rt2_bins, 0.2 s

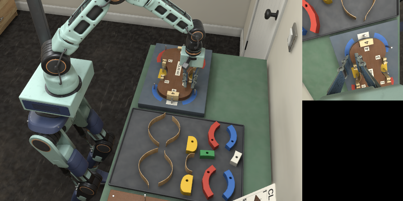R 534 180 111, 0 0 -100, -100 -3 0, 19. Base. Camera 578 -859 1150, -14 65 -75, 98 20 0

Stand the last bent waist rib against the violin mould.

0 133 85 128 129 127 120 220 128 128 128
